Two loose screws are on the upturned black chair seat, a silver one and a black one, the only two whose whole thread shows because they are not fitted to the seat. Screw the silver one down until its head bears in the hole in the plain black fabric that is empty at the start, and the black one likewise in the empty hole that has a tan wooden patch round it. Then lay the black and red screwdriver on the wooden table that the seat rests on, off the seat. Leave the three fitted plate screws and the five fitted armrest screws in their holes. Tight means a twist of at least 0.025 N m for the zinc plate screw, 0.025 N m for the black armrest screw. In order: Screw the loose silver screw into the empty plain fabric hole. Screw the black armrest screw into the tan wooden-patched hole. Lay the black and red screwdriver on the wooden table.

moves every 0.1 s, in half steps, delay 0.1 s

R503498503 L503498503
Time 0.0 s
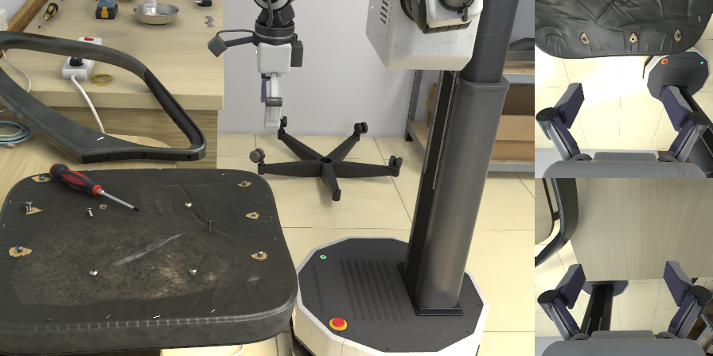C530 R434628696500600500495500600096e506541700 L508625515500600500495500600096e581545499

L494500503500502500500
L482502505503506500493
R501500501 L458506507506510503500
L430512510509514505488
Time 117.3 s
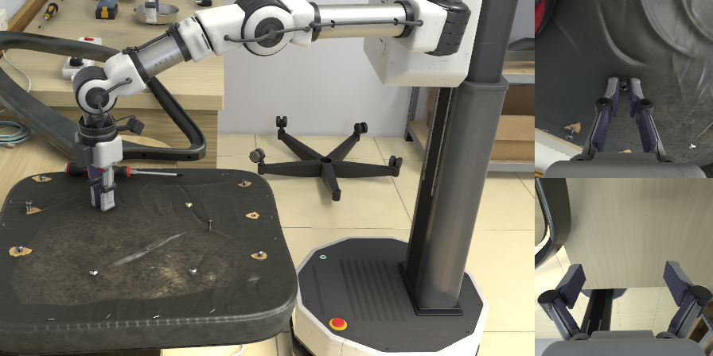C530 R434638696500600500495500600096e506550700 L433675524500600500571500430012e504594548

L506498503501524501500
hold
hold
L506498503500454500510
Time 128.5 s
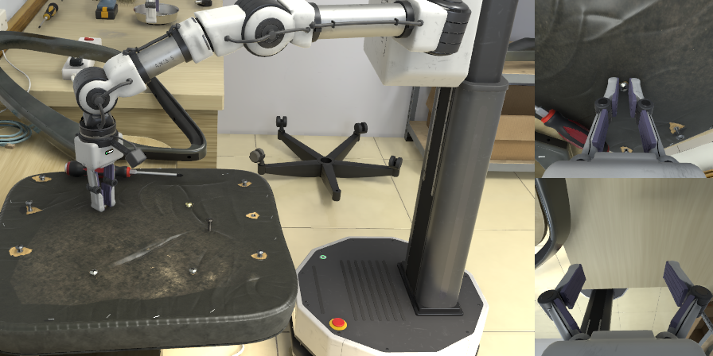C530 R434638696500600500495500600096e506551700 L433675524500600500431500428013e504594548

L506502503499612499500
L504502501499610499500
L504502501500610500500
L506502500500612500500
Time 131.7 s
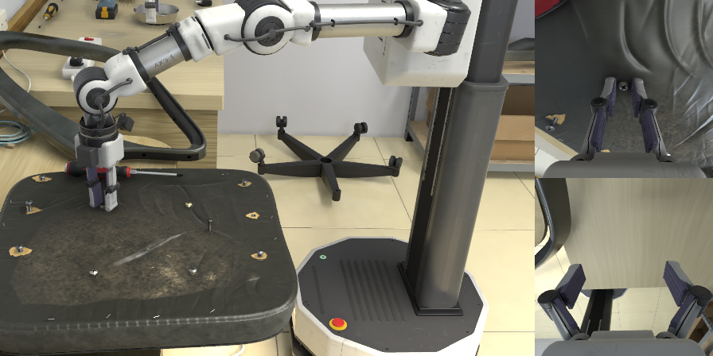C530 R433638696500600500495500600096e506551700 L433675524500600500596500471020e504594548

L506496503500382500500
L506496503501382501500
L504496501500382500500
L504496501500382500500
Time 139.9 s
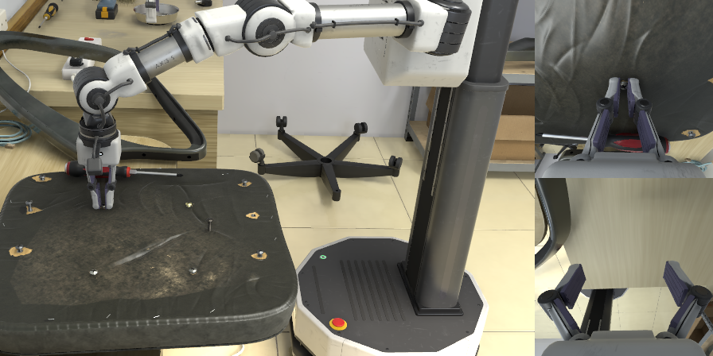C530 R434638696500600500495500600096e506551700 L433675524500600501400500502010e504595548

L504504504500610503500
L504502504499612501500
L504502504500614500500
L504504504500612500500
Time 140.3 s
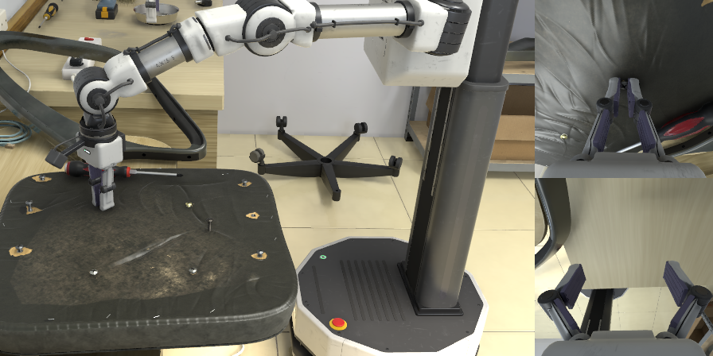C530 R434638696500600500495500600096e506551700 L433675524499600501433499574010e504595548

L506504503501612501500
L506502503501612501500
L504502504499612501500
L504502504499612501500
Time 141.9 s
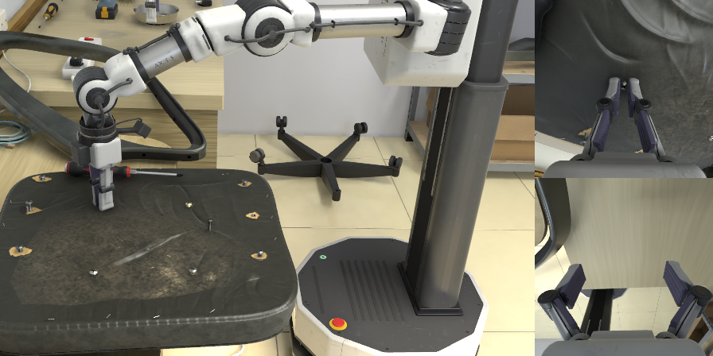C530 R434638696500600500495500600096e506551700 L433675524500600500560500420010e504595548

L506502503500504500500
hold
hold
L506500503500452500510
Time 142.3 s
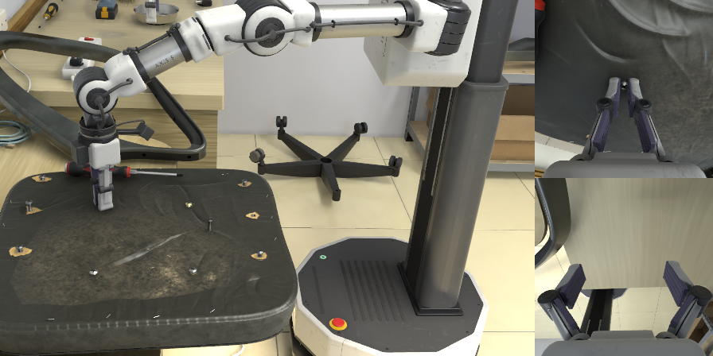C530 R434638696500600500495500600096e506551700 L433675524500600500556501417010e504594548

L506498503500402500500
L504496504500384500500
L504496504500382500500
L506496503500382500500
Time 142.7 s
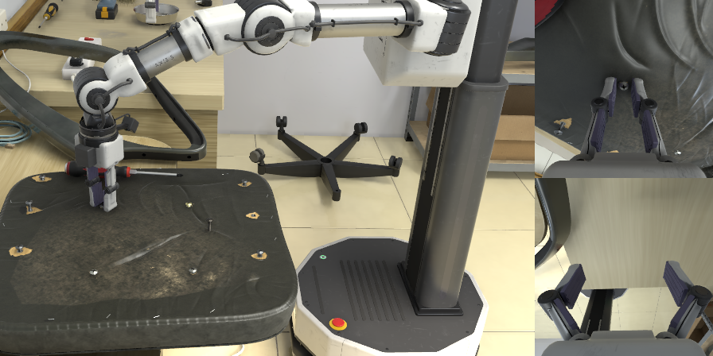C530 R433638696500600500495500600096e506550700 L433675524500600500592500461020e504594548

L506498503500382500500
L504498501500382500500
L504498501500382500500
L506496503500382500500
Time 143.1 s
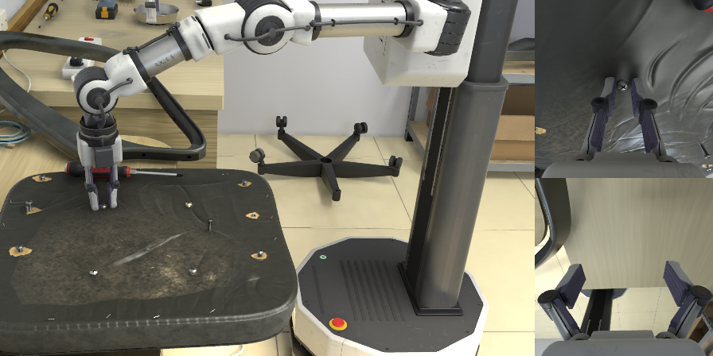C530 R434638696500600500495500600096e506550700 L433675524500600500589500546020e504594548

L506496503500380500500
L506496503500382500500
L506498503500382500500
L504498501499380501500
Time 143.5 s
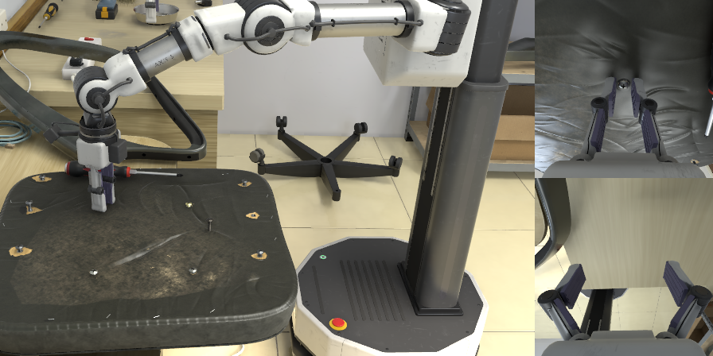C530 R434638696500600500495500600096e506550700 L433675524500600500520500598020e504594548

L504498501499382501500
L504496504500382500500
L504498504500384500500
L506498503500382500500
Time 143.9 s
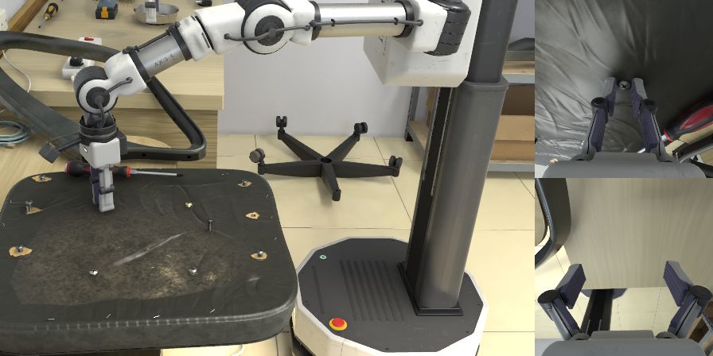C530 R434638696500600500495500600096e506550700 L433675524500600499437501578020e504594548

L506498503501382501500
L504496501500382503500
L504496501499382501500
L504498501500380500500
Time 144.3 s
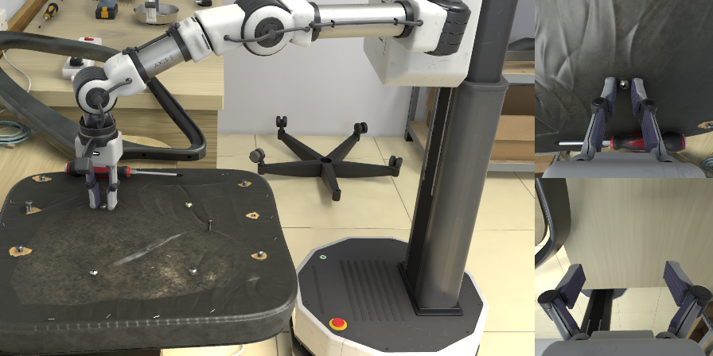C530 R434638696500600500495500600096e506550700 L433675524500600500400500500020e504594548

L506498503500380500500
L506496503500382500500
L506496503500384500500
L506498503500382500500
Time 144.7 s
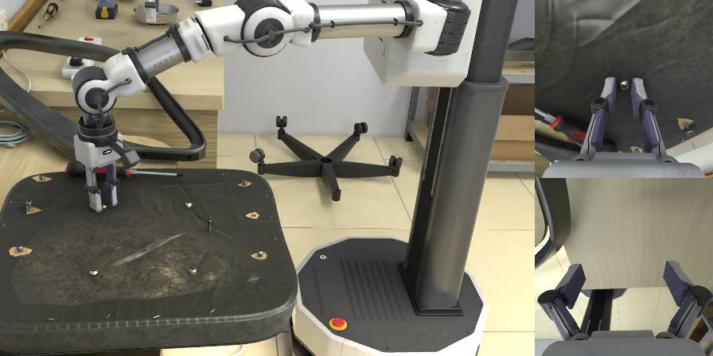C530 R434638696500600500495500600096e506550700 L433675524501600500437501422020e504595548

L504498501499388501500
L504500501499432501500
L506502503500476500500
hold
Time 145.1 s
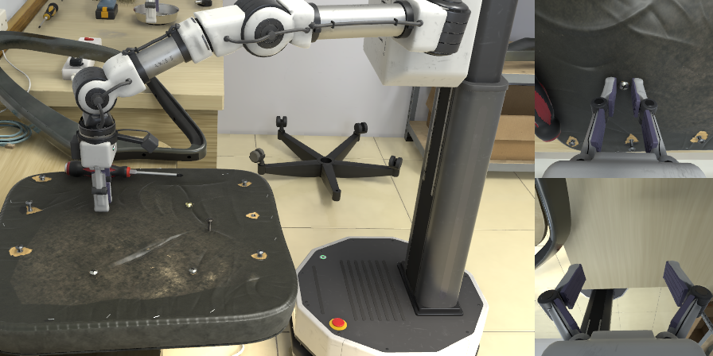C530 R434638696500600500495500600096e506550700 L433675524500600500505500400020e504595548

hold
hold
L506504503
L506506503500502500490
hold
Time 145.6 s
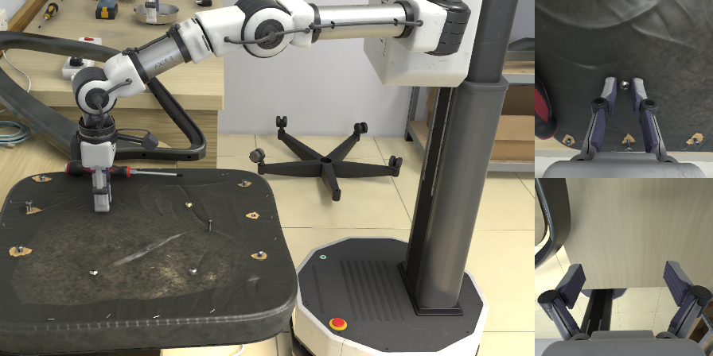C530 R434638696500600500495500600096e506550700 L433675524500600500507500400020e504596548

hold
L506508503
L506508503500508500500
L506508503500546500497
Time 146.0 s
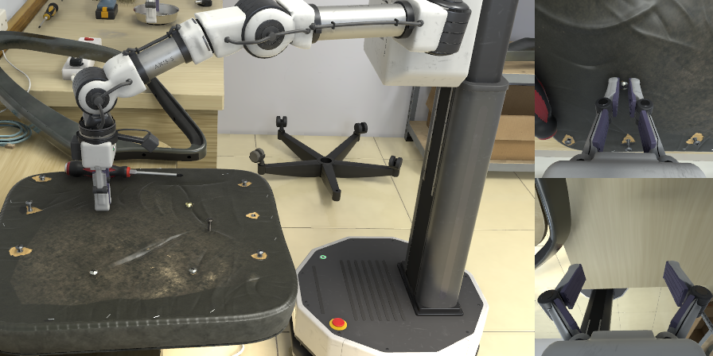C530 R434638696500600500495500600096e506551700 L433676524500600500507500400012e504596548

L506508503501588499500
L506508503501608499500
L506508503500610500500
L507508504500612500496
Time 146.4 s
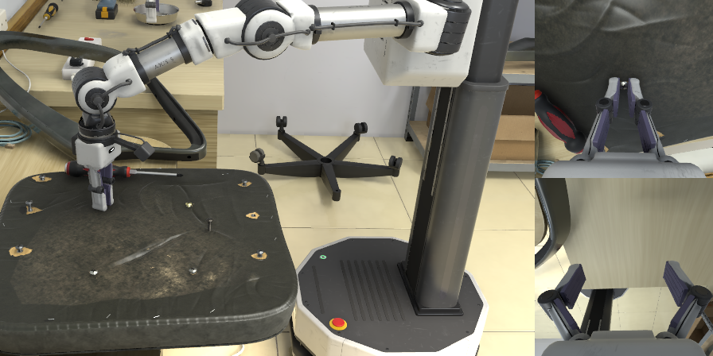C530 R434638696500600500495500600096e506551700 L433675524500600500456501410010e504596548

L506508503500614500508
L506508503501612499490
L506508503501610499497
L507508501500612500500
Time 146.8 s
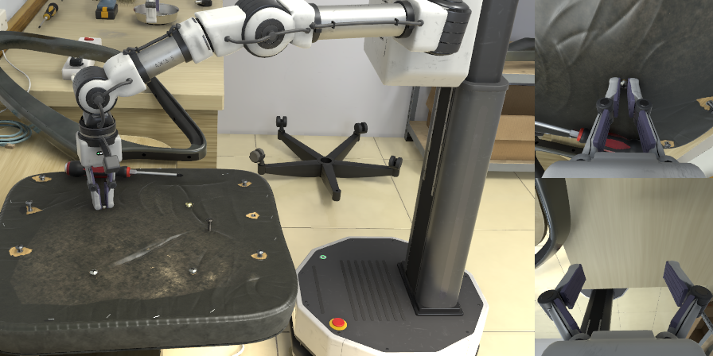C530 R434638696500600500495500600096e506551700 L433675524500600500404500471010e504596548

L507510501500612500503
L503500500500472500500
hold
hold
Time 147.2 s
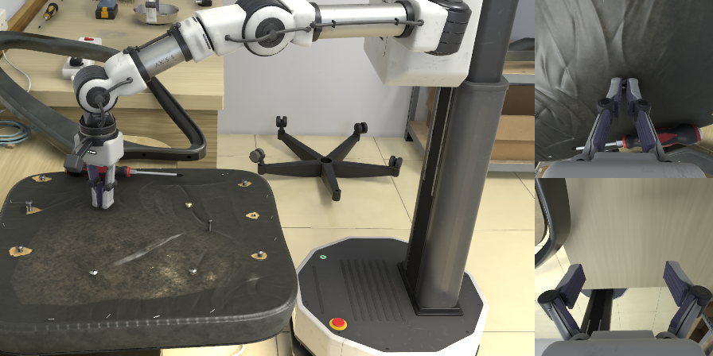C530 R434638696500600500495500600096e506551700 L433675524500600500401500516008e504595548

L504498504500498500500
hold
L504500504500488500512
L506500503500446500500
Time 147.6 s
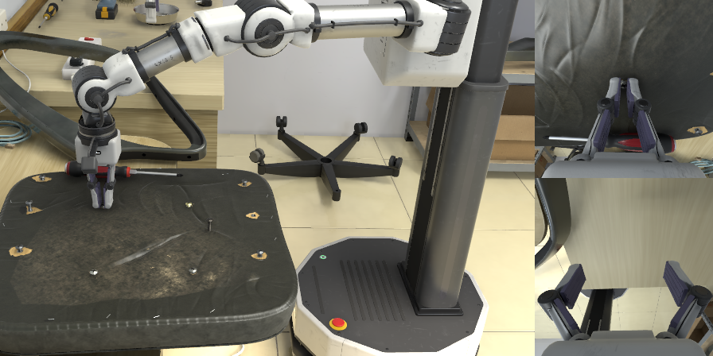C530 R434638696500600500495500600096e506550700 L433675524500600500400500499008e504595548

L506500503500408500500
L504496501499394501500
L506496503499394501500
L506496503501392501500
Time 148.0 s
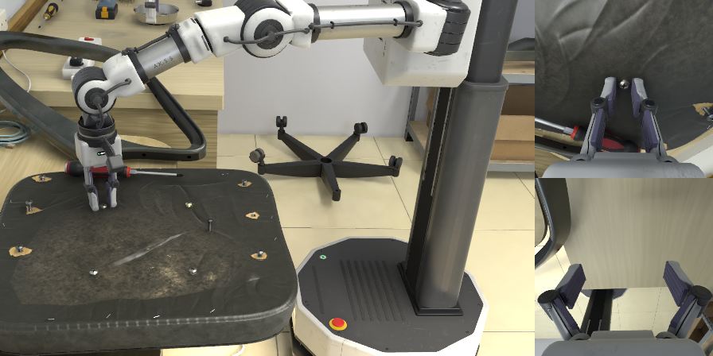C530 R434638696500600500495500600096e506550700 L433675524500600500416500446020e504595548

L506496503501392501500
L504498501500390500500
L504498501500404500500
L506502503500446500500
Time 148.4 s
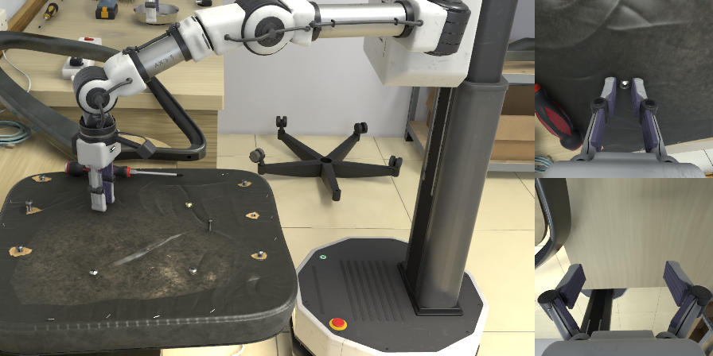C530 R434638696500600500495500600096e506550700 L433675524500600501482501402020e504594548

L506502503499482501500
hold
hold
hold
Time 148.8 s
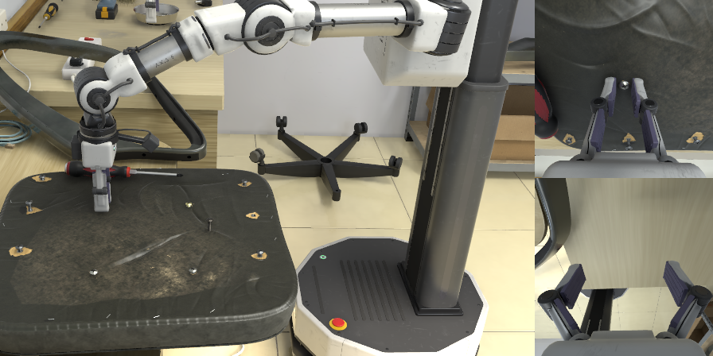C530 R434638696500600500495500600096e506550700 L433675524499600500507500400020e504594548

L506504503
L506506503501500499490
hold
L506506503500502500489
hold
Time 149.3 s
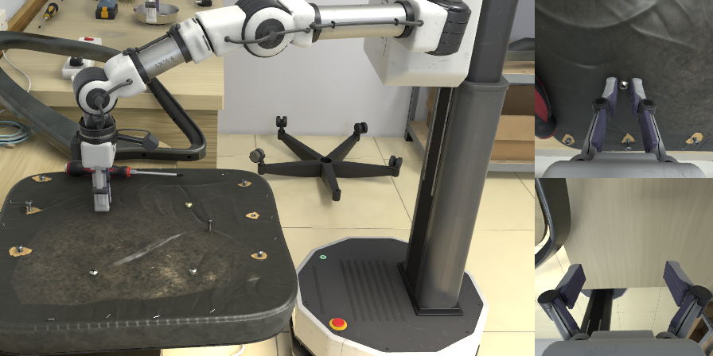C530 R434638696500600500495500600096e506550700 L433675524500600500507500400012e504595548

hold
L504508504500532500500
L504508504499578499500
L504508504499604499500
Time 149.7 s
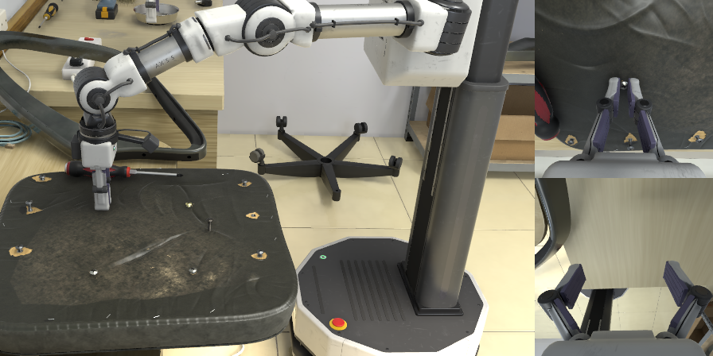C530 R434638696500600500495500600096e506551700 L433675524499600500498500400010e504595548

L506508503500612500500
L506508503500614500500
L506508503499612499500
L507508501499612499500
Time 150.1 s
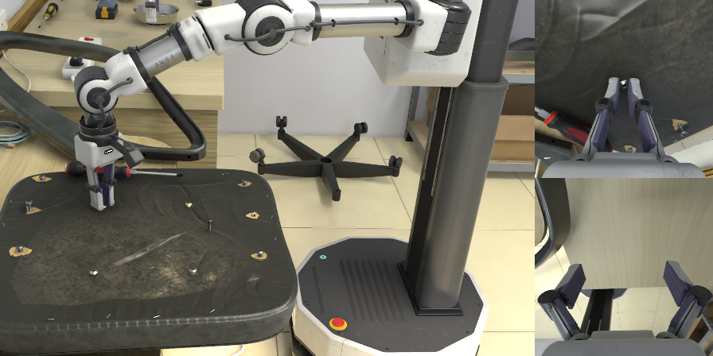C530 R434638697500600500495500600096e506551700 L433675524499600500427499431011e504594548

L506508500500614500500
L506508500500612500500
L504506498499612499500
L503508500499612499500
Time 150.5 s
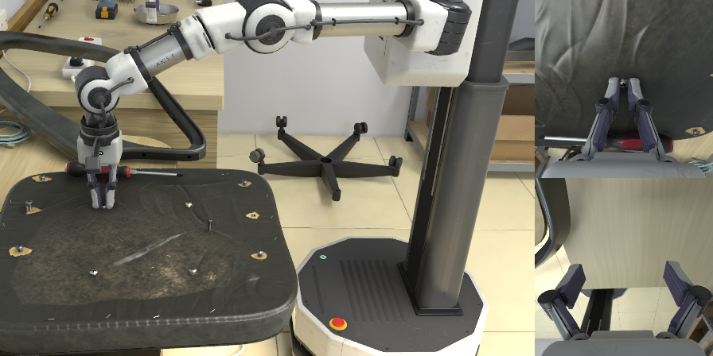C530 R434638696500600500495500600096e506551700 L433675524499600500400499506011e504594548

L503508500500612500500
L503508503499612501500
L501508501499612501500
L503508503500612500500
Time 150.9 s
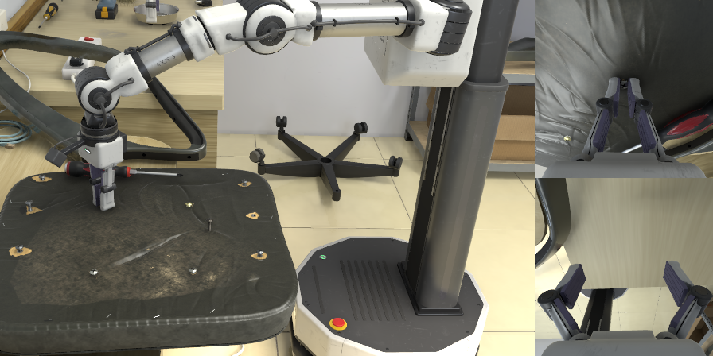C530 R434638696500600500495500600096e506551700 L433675524499600500437499577011e504594548

L503508503500614500500
L503508503497612500500
L504508504497612500500
L504508504500612500500
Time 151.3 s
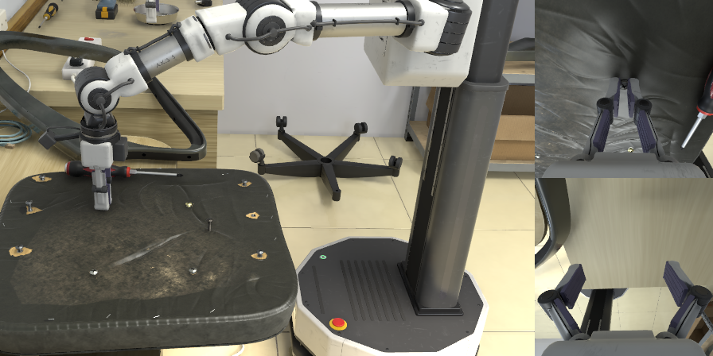C530 R434638696500600500495500600096e506551700 L433675524499600500514500599010e504594548

L504506504501612499500
L506508503499612499500
L506508503499612501500
L506508503500612500500
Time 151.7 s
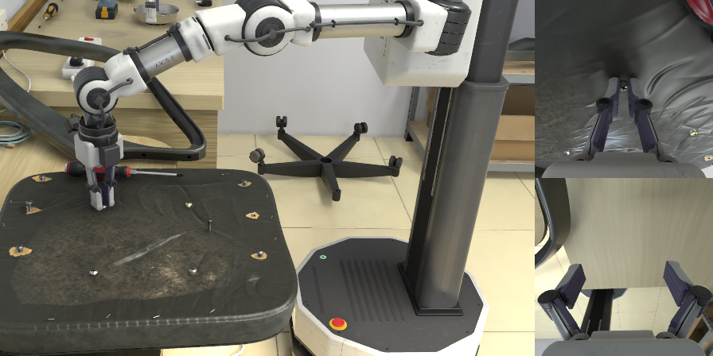C530 R434638696500600500495500600096e506551700 L433675524499600500582501558010e504594548

L506508500499612499500
L504508498499612499500
L503506500499614501500
L504508501499614501500
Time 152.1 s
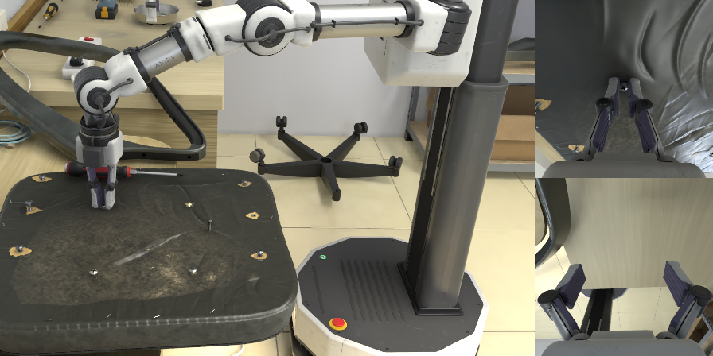C530 R434638696500600500495500600096e506551700 L433675524500600501598500480011e504595548

L503508500499610501500
L501508501500580500500
L501508501500534500500
hold
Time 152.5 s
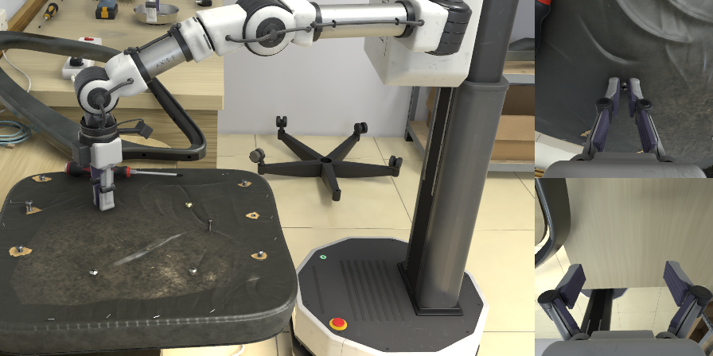C530 R434638696500600500495500600096e506551700 L433675524500600500559500419011e504595548

hold
L503502503500456500509
L503498503501408501500
L503498503501390501500
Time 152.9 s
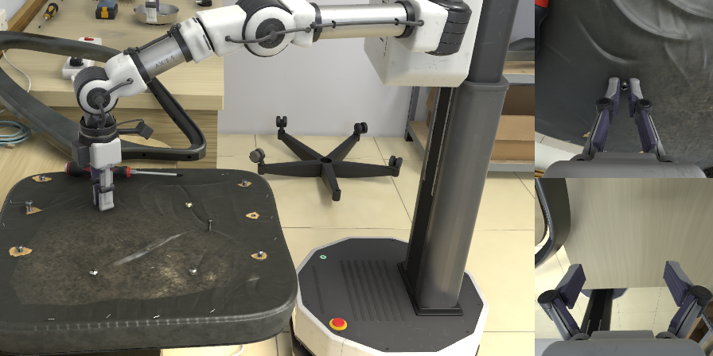C530 R434638696500600500495500600096e506551700 L433675524500600500566500425011e504595548

L506496503500388500500
L506496503500388500500
L506496503500386500500
L506498503500386500500
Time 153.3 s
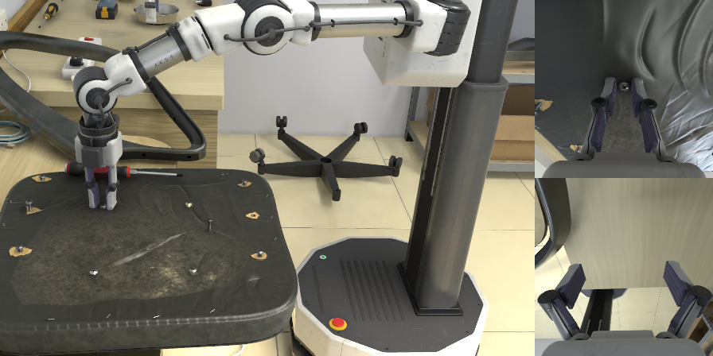C530 R434638696500600500495500600096e506550700 L433675524500600500600500499020e504594548

L504498501500388500500
L504498501500388500500
L506498503500386500500
L506496503500388500500
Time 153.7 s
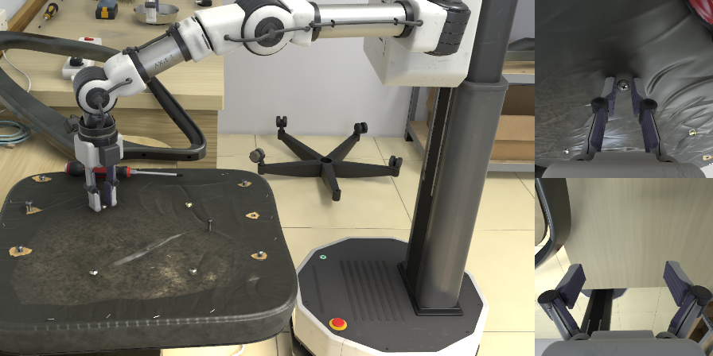C530 R434638696500600500495500600096e506550700 L433675524500600500567500574020e504594548

L504498504500396500500
L504500504500434500500
L506502503500476500500
hold
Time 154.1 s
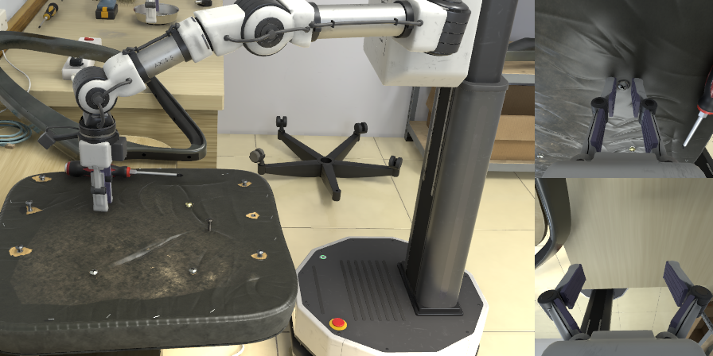C530 R434638696500600500495500600096e506550700 L433675524500600500504500600020e504595548

L504502501
hold
hold
hold
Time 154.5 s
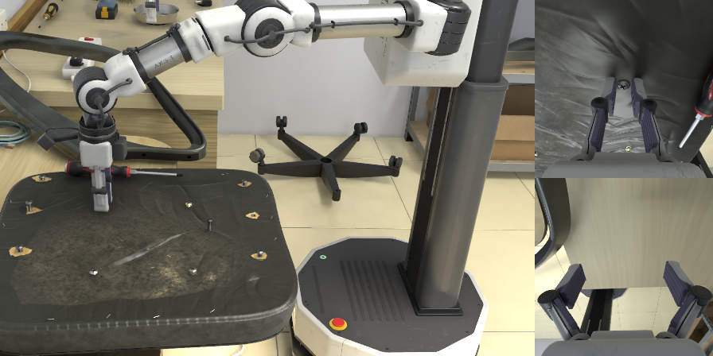C530 R434638696500600500495500600096e506550700 L433675524500600500501500600020e504595548

L504504501
L504506501499502501490
hold
hold
hold
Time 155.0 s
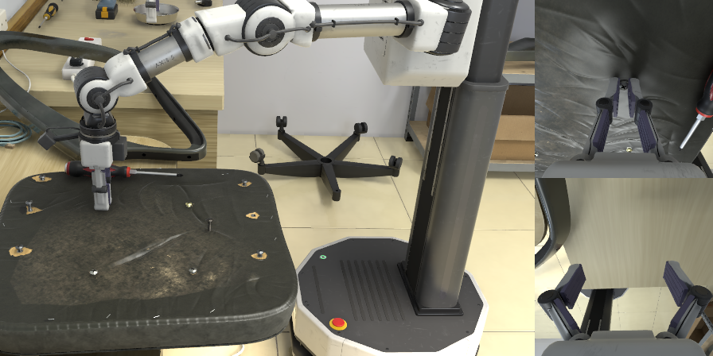C530 R434638696500600500495500600096e506551700 L433675524499600499502501600011e504595548

L504508504501506499497
L504508504500540500500
L504508504500578500500
L506508503500596500500
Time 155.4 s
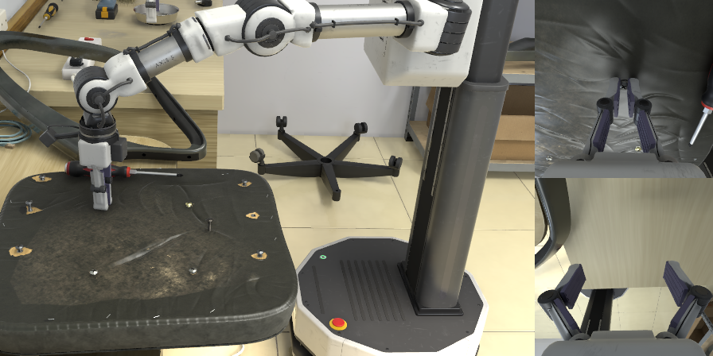C530 R434638696500600500495500600096e506551700 L433675524499600499521501598009e504595548

L506508503500600500500
L506508503500600500500
L506510503500598497500
L506510503499598499500
